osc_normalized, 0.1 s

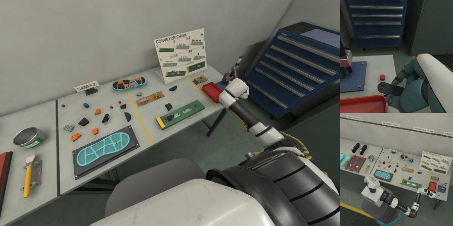R 427 -599 88, 50 -16 -85, -26 -96 3, 9, tips 15 28 125, 16 60 126, 7 45 63, -10 43 56, -22 42 51. Base. Camera 83 -32 601, 53 -21 -82, -35 -94 1

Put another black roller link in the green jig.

[0.030, 0.112, 0.008, 0.002, 0.001, 0.164, 1.00, 0.000, 0.000, 0.000, 0.000, 0.000, 0.000, 0.000, 0.000, 0.000, 0.000, 0.000, 0.000, 0.000, 0.000, 0.000, 0.000, 0.000, 0.000]
